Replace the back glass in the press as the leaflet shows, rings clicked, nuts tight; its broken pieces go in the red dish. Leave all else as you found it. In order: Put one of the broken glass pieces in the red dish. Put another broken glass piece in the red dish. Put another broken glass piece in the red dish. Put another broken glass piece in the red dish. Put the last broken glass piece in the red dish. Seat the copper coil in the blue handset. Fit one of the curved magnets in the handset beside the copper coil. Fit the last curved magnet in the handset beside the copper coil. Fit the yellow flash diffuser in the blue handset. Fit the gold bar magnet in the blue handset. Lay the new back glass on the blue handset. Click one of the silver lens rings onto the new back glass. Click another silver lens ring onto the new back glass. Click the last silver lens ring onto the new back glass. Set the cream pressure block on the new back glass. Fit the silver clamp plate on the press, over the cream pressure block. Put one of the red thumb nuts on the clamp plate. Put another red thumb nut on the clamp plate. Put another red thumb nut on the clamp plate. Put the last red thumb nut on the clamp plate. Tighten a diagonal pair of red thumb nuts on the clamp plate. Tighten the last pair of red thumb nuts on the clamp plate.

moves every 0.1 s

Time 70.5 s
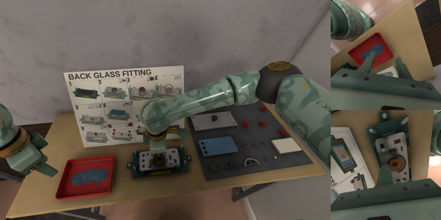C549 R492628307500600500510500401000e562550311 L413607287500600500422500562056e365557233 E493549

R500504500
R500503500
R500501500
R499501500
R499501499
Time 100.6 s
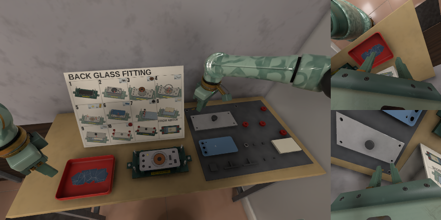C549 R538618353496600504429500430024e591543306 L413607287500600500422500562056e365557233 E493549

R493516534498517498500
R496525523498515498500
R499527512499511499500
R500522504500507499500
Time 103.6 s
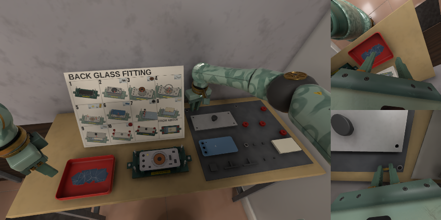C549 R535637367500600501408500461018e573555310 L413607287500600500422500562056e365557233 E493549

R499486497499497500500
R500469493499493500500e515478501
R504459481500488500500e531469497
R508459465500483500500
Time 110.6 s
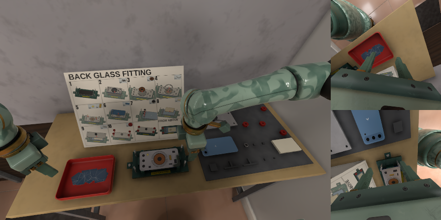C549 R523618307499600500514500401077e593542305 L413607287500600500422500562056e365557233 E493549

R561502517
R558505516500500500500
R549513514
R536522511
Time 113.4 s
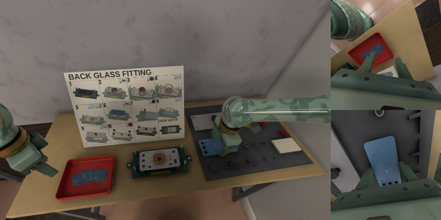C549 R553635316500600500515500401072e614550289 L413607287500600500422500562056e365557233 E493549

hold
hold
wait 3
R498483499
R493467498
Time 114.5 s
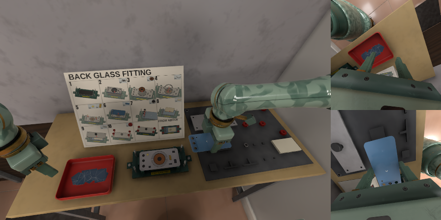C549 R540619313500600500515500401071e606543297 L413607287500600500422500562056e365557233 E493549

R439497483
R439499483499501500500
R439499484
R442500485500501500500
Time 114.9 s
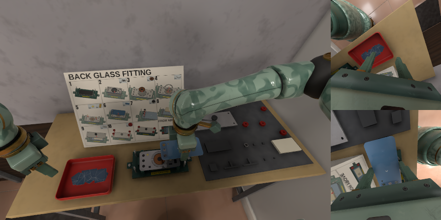C549 R510618304501600500513500401071e580543310 L413607287500600499422500562056e365557233 E493549

R452506487
R464512490
R481518495
R495521499
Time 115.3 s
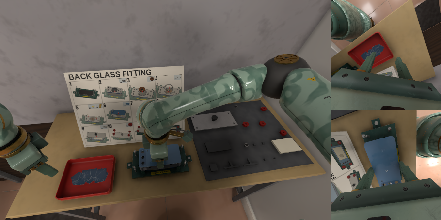C549 R494622300501600500512500401071e563547312 L413607287500600500422500562056e365557233 E493549

R500514500
hold
hold
hold
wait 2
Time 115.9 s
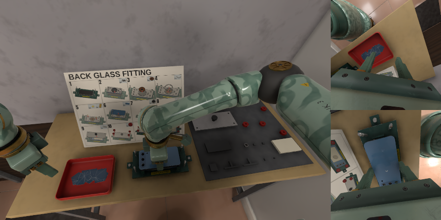C549 R493626300500600500512500401071e562550311 L413607287500600500422500562056e365557233 E493549

hold
R501503500500500500492
R501506500
R500507499500500500492
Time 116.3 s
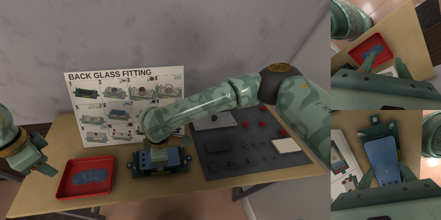C549 R493628300500600500512500401070e563551311 L413607287500600500422500562056e365557233 E493549

R500505499
R500503500
R501501500500500500510
R501500500500500500508
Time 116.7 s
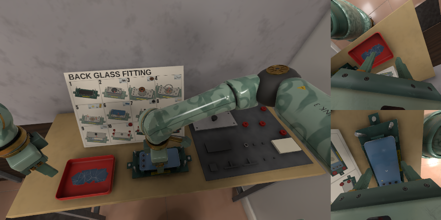C549 R493629300500600500512500401080e562552311 L413607287500600500422500562056e365557233 E493549

R500500500
hold
hold
hold
R500497500
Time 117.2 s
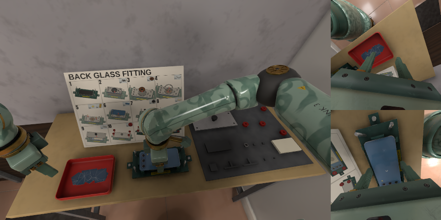C549 R493629300500600500512500401078e562552311 L413607287500600500422500562056e365557233 E493549

R500494500
hold
R500498499
R500499499500500500460
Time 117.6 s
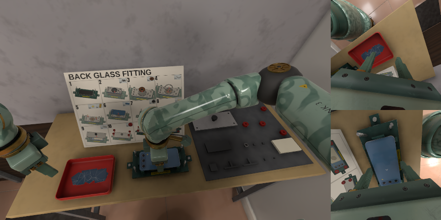C549 R493628300500600500512500401078e562551311 L413607287500600500422500562056e365557233 E493549

R500500499500500500460
R501500499500500500460
R501500500500500500460
R500499500500500500466
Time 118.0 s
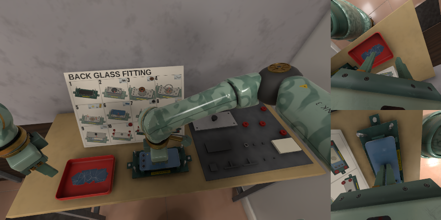C549 R493628300500600500512500401000e563551311 L413607287500600500422500562056e365557233 E493549

hold
R500500499
R500503500
R500505500
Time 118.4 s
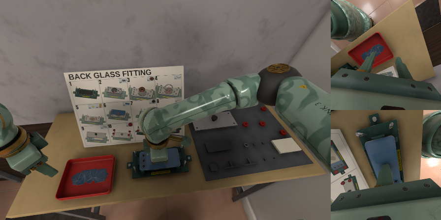C549 R493628300500600500512500401000e562551311 L413607287500600500422500562056e365557233 E493549

R500503499
hold
R501501499
hold
R501501500
R501501501
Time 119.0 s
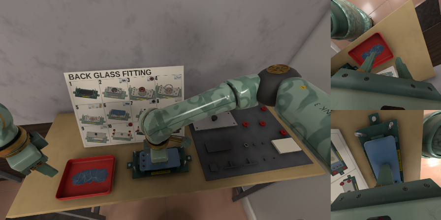C549 R493629300500600500512500401000e563552311 L413607287500600500422500562056e365557233 E493549

hold
R500501501
R499501500
hold
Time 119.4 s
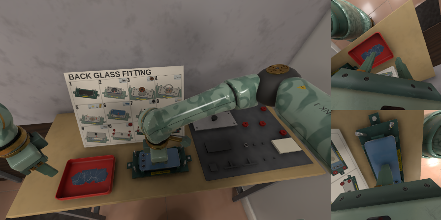C549 R493629300500600500512500401000e562552311 L413607287500600500422500562056e365557233 E493549

hold
R500501499
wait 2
R504486501
R511473505500500501510
R526472513500500501509
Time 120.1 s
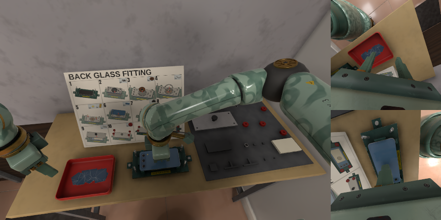C549 R496623301499600500512500401008e566547312 L413607287500600500422500562056e365557233 E493549

R542480520500500501506
R550489525499500502500
R553496527499500502507
R553500529500500502500
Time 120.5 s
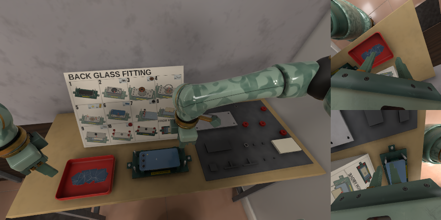C549 R513618310497600499512500401022e589544307 L413607287500600500422500562056e365557233 E493549

R549500533500500502500
R538499542500501502500
R525499552500501502500
R508500557500500502500
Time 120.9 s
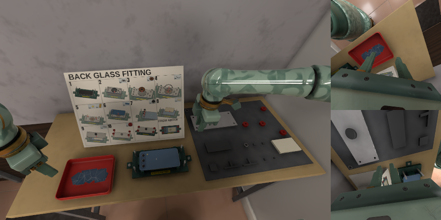C549 R533618331493600499512499401022e601545300 L413607287500600500422500562056e365557233 E493549

R494500560501500502503
R487502559501500502500
R486506555501500502500
R487515544
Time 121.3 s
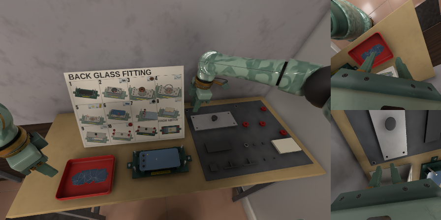C549 R530620356490599497512499401025e586549307 L413607287500600500422500562056e365557233 E493549

R490523531
R494525517502501501500
R497522507
R498513502
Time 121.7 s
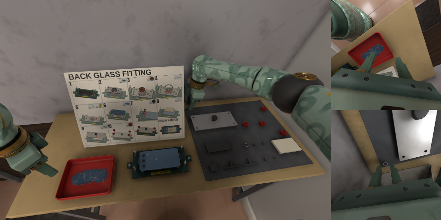C549 R528630365489599498511499401025e575556309 L413607287500600500422500562056e365557233 E493549

hold
hold
hold
hold
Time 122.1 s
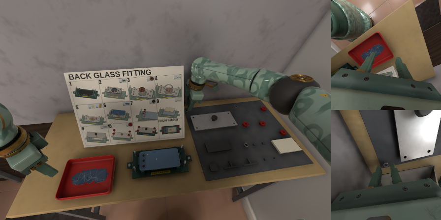C549 R527631365489599499511500401025e575557309 L413607287500600500422500562056e365557233 E493549

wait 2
R500500499
R500501499500500500496
R498507500
R497513500
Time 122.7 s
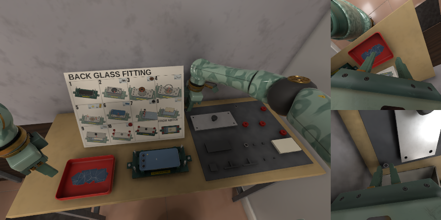C549 R527633365489599499511500401021e574557309 L413607287500600500422500562056e365557233 E493549

R498511500
R499507499
R500504499
R500503500
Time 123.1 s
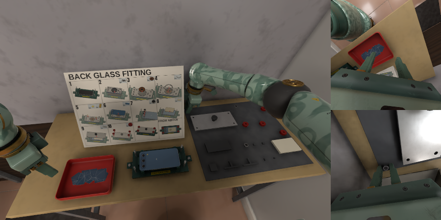C549 R526636365489599499511500401021e572560308 L413607287500600500422500562056e365557233 E493549

R500502500
hold
hold
R500501500500500500497
hold
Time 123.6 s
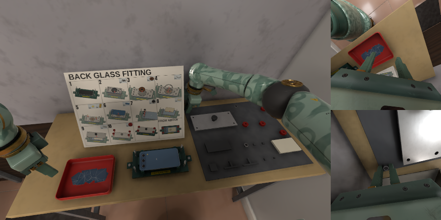C549 R526637365489599499512500401018e572560309 L413607287500600500422500562056e365557233 E493549

R500501500500500500497
hold
R500501500500500500497
hold
